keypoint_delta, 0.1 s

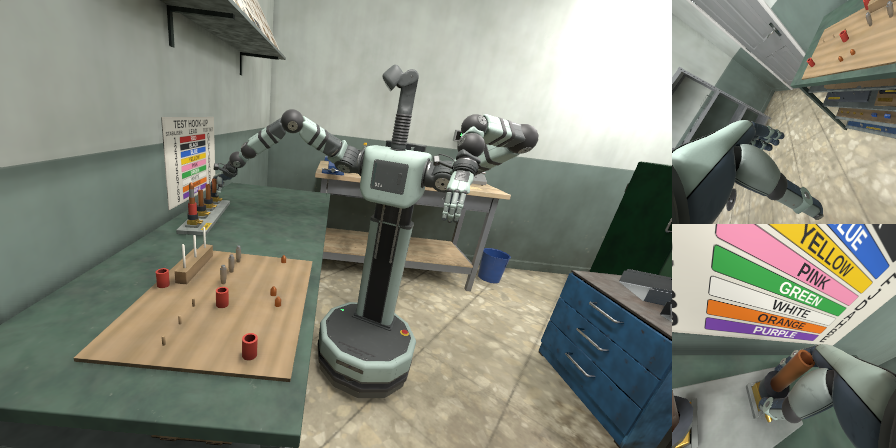R -509 390 1336, -21 96 -19, -68 0 73, 34, tips 14 16 105, 21 62 106, 6 63 106, -9 36 47. L 332 213 779, 0 100 0, 41 0 91, 81, tips 13 10 103, 18 -89 104, 3 -89 105, -11 -90 102. Base. Camera 455, 4 34 94, 99 -11 0

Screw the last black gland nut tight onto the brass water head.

R487500509546499498504500464t499496500i499505500m500504500r500499504 L500500500499500500499500500
